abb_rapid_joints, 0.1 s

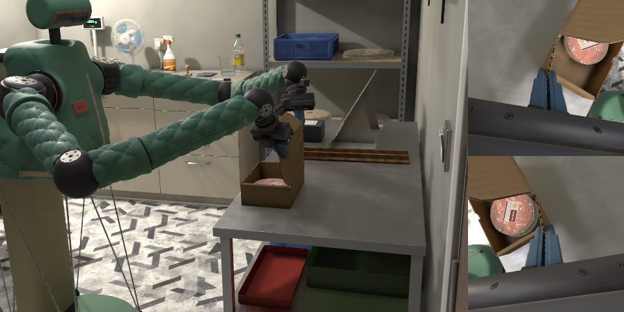R joints 74 43 -64 92 93 -72 -28, 898 -160 188, 20 55 -81, 95 -31 2, 2. L joints 70 41 -58 93 89 -76 -25, 896 141 189, 21 -54 -82, -94 -33 -2, 2. Torso joints 645. Base. Camera 1243 -1705 666, -29 91 -29, 95 29 -4
T_ROB_R: MoveAbsJ [74.0,43.3,-64.1,92.2,93.3,-72.3,-27.8], vmax, fine, tool0;
T_ROB_R: g_MoveTo 1.7;
T_ROB_L: MoveAbsJ [70.3,40.6,-58.4,93.0,88.6,-75.6,-25.1], vmax, fine, tool0;
T_ROB_L: g_MoveTo 1.7;
Set_torso [644.9];
Set_base [0.0,0.0,0.0];

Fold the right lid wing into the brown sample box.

T_ROB_R: MoveAbsJ [73.7,44.9,-64.9,96.9,87.0,-68.8,-15.0], vmax, fine, tool0;
T_ROB_R: g_MoveTo 0.0;
T_ROB_L: MoveAbsJ [69.6,42.0,-58.9,97.7,82.2,-72.3,-12.8], vmax, fine, tool0;
T_ROB_L: g_MoveTo 0.0;
